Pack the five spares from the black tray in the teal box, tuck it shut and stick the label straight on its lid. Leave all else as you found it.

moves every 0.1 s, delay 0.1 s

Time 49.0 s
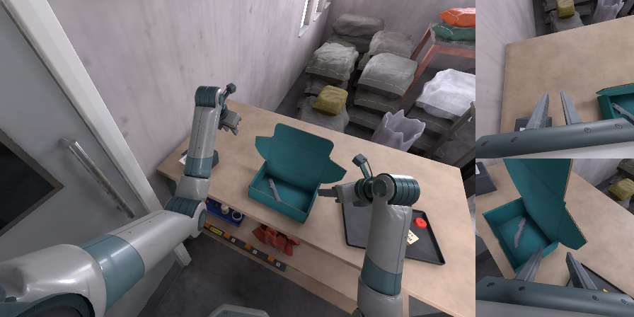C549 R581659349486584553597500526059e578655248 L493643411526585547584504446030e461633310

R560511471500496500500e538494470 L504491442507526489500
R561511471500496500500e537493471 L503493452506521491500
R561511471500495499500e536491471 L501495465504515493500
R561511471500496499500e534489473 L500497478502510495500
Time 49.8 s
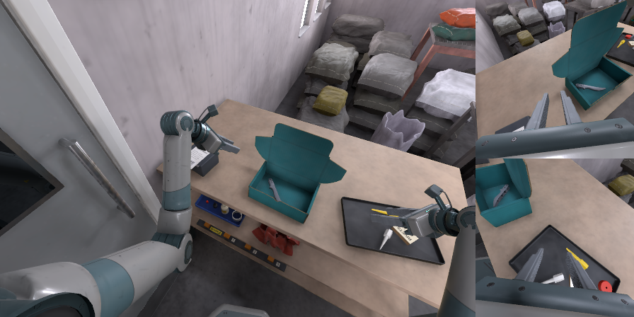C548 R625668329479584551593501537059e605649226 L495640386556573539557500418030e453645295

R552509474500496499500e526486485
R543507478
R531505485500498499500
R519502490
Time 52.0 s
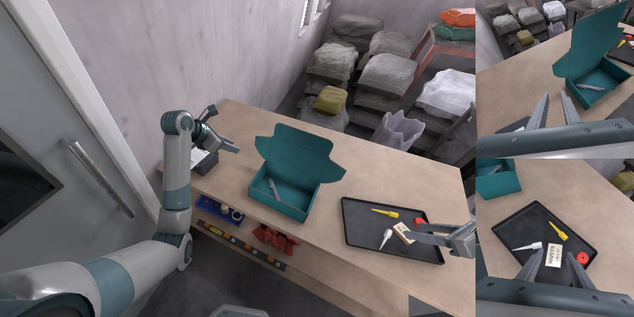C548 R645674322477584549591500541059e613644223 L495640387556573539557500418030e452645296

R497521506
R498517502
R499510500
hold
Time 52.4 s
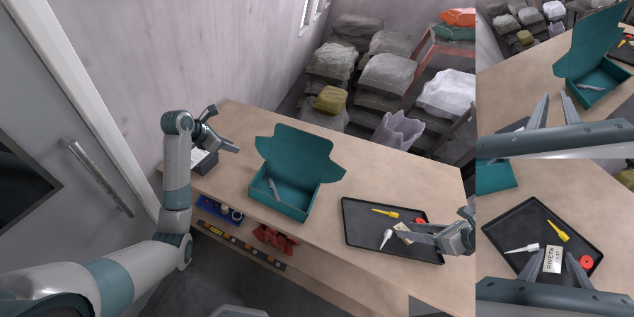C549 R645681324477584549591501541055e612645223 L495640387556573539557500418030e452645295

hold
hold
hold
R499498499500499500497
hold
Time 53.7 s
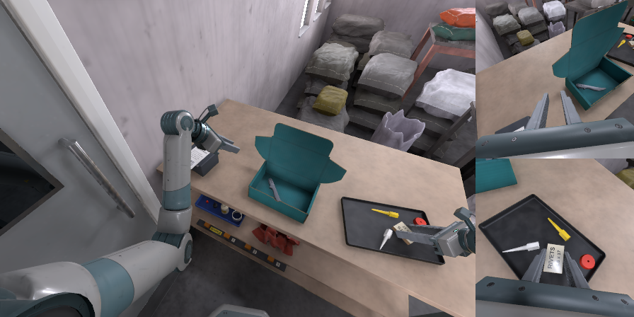C548 R645682324477584549591500542043e612645223 L495640387556573539557500418030e453645295

hold
hold
R499488499500500500497e500499504
R498476499e503498505
R491464500500499500500
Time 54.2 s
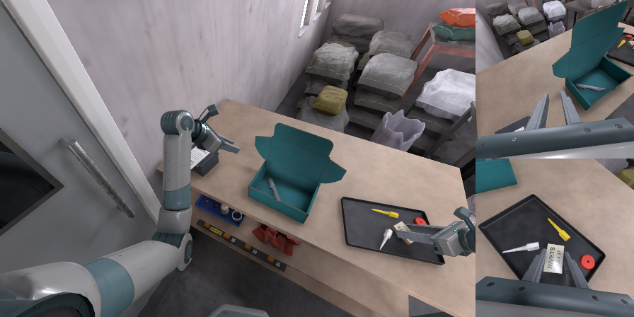C548 R645680324477584549591500542043e612645224 L495640387556573539557500418030e452645295

R480460500500496500500
R461464501500492499500
R445472502499489499500e502499500 L498499499
R433478503499487499500e503498498
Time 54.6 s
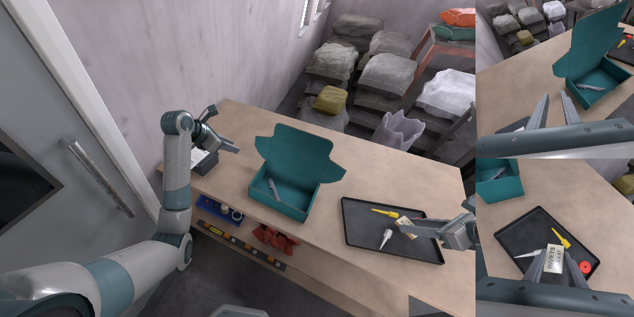C548 R637668325475584548589499546042e613644225 L495640387556573539557500418030e452645295

R430481503498487499500e510494497
R428483503498486499500e512492500
R428483503499486500500e516490505
R428485506499486500500e514491514
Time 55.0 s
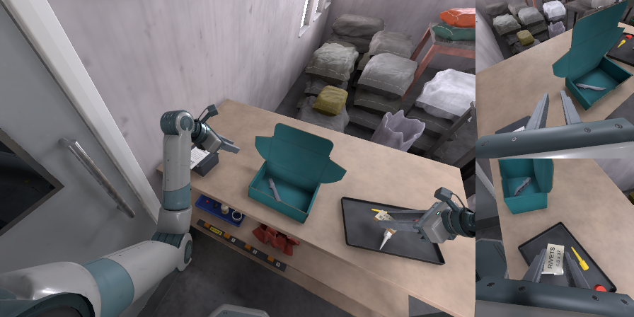C548 R614662326470586542581499559042e617642224 L495640387556573539557500418030e452645295

R428486510499486500500e508494525
R429488516499486500500e508492535
R430490521499487500500e501495544
R433494526499488499500e491499551
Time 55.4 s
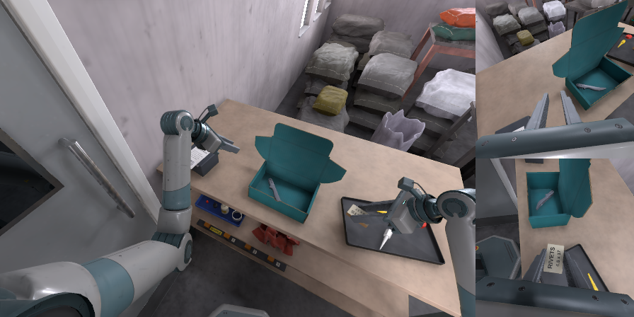C548 R593658329466587536571499570042e619640230 L495640387556573539557500418030e452645296

R434496531499488500500e481502557
R436497535499489499500e485496559
R438499536499489500500e483494558
R442505534499490499500e477496552
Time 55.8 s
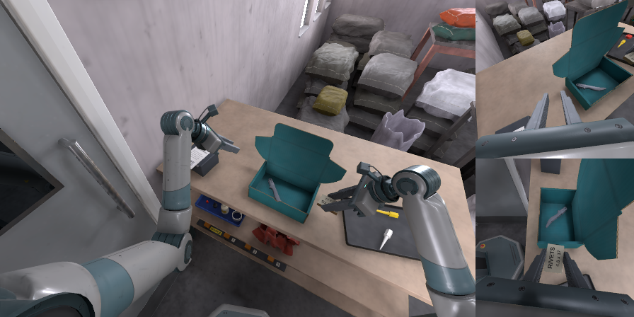C549 R571657339462588529561500579042e615640248 L495640387556573539557500418030e453645295

R448514531500491500500e470502542
R461530524500493500500
R476544516
R489551508
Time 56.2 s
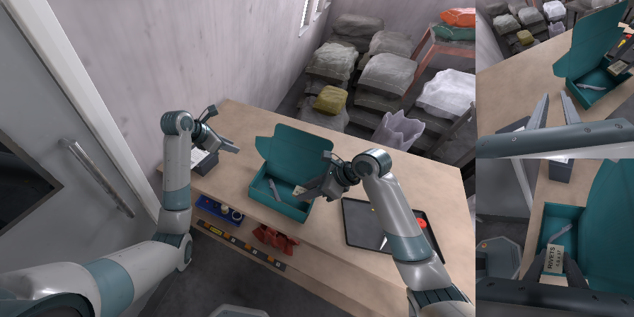C549 R553662350460588524552501586042e607640262 L495640386556573539557500418030e453645295

R497550503
R501540500
R501527500
R500514500
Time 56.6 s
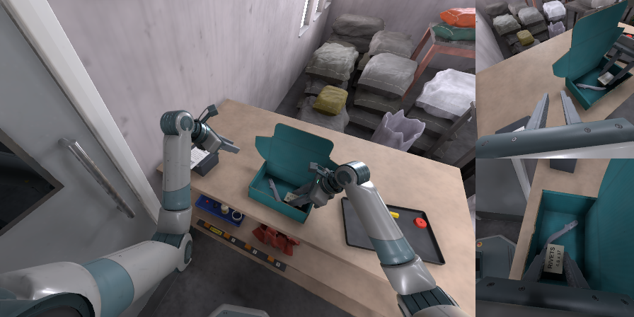C549 R550678353459588523550501586042e604643260 L495640386556573539557500418030e453645295

R500505499500500499500
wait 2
R500500499
hold
R500500499500500500512
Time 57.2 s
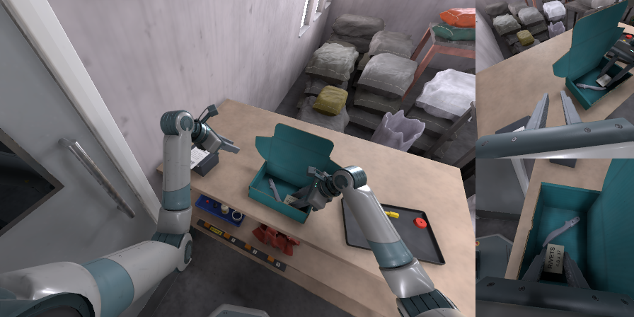C549 R550682353459588524551500586042e603644259 L495640386556573539557500418030e453645295

hold
hold
hold
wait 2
R499488499
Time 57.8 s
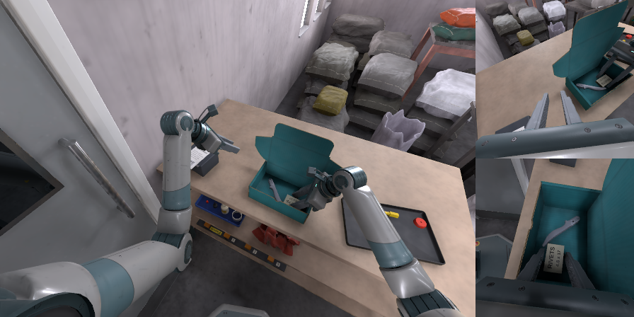C549 R551682353459588523551500586054e603644258 L495640386556573539557500418030e453645295

R499476498
R499457497e503493513
R500444495500502500500e504491516
R509443491501507499500e508492508
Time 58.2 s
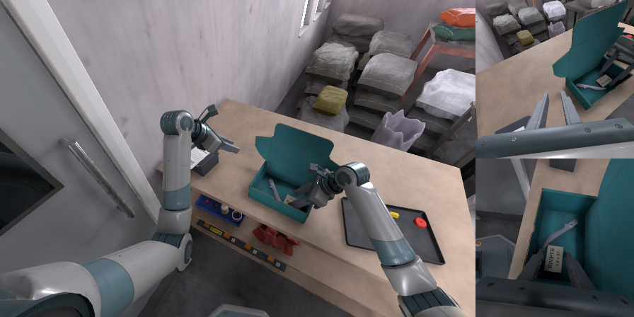C549 R550676352459588524551500586054e604643260 L495640386556573539557500418030e453645295

R519451486503513499500e512496495
R528468481503518499500
R533482479504522499500
R535492479504523499500
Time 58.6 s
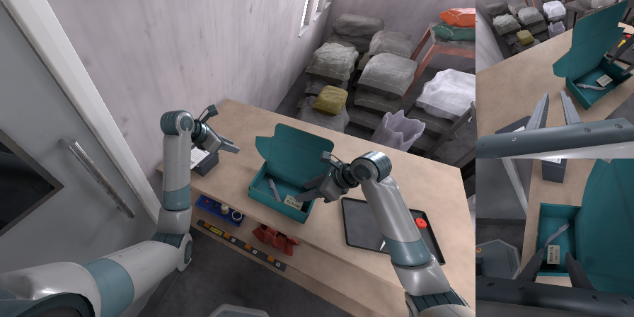C549 R556659349464588531561497579054e608641259 L495640386556573539557500418030e453645295

R536497479504524499500
R536499479505524499500
R536499479505524499500e500508458
R536499478505524499500e496508459
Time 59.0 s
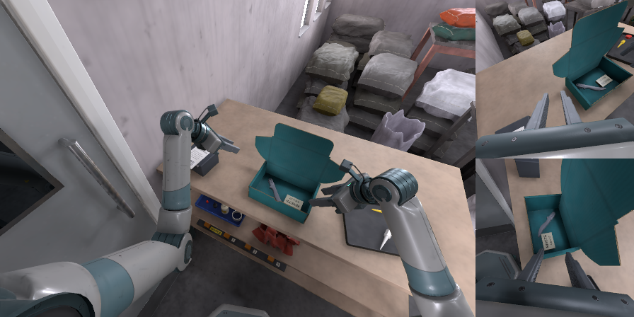C549 R568657342475586544581493559054e611643245 L495640386556573539557500418030e453645295

R537499479504524498500e494508462
R537500479504524498500
R537500481504524498500
R538501483504524498500
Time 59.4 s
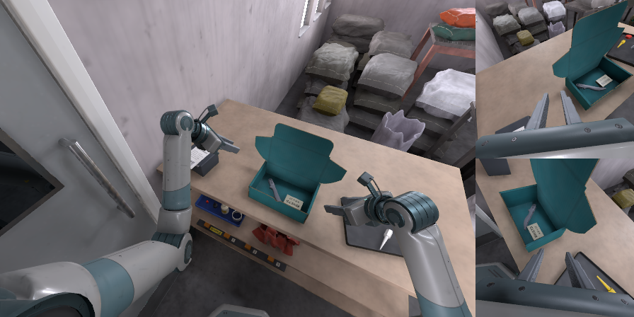C548 R581657335490584553594490533054e610646231 L495640387556573539557500418030e453645295

R538501485504524498500
R539502488505524499500
R539503490505524499500
R539504493505524498500
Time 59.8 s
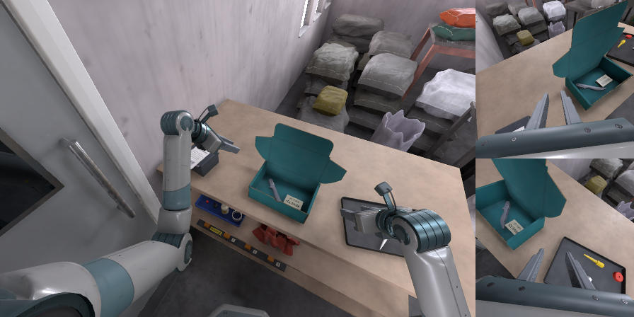C548 R594658330507581558599488505054e606648221 L495640387556573539557500418030e453645295

R538504495504524498500
R538505498504524498500
R537505500504524498500
R537506502504524498500
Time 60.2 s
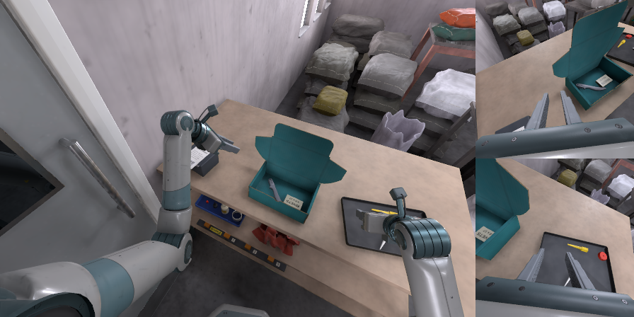C548 R607659328524578558596487477054e600651217 L495640387556573539557500418030e453645295

R536506502505524498500
R536506502505524498500
R535506502505524498500
R535505502505524498500
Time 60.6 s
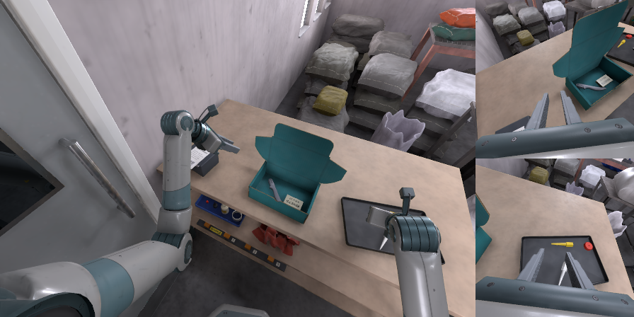C548 R620662329541575552586487450054e593654220 L495640387556573539557500418030e453645295

R534506502504524498500
R534506502504524499500
R534506502505524499500
R534506501505524498500
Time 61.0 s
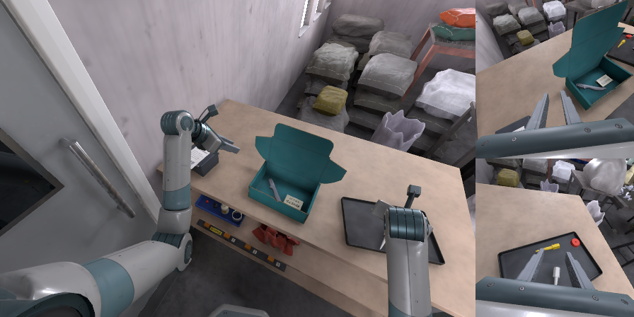C548 R634665330557571541566490425054e585656229 L495640387556573539557500418030e453645295

R533506501505524498500
R534506501504524498500
R534506501504524499500
R534506501504524499500
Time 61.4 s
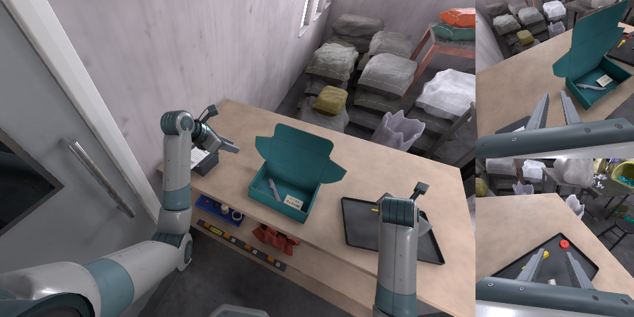C548 R644667331567568528545493411054e581657237 L495640387556573539557500418030e453645295

R534506501505524499500
R531506500504522498500e501493533
R527505500504519498500
R520503500503514499500
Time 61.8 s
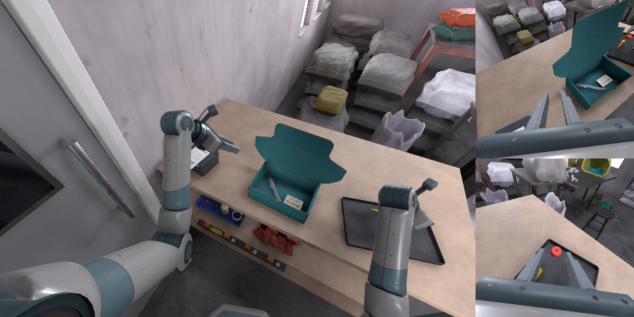C549 R657670331574567510515498401054e580654251 L495640387556573539557500418030e453645295

R514501500502510499500
R507500499
hold
hold
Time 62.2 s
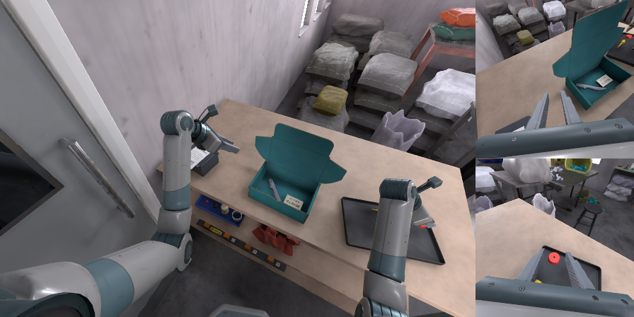C549 R662671332575566503504500400054e580653255 L495640386556573539557500418030e453645295

hold
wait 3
R506505499500500500495
R511512499
R513519499
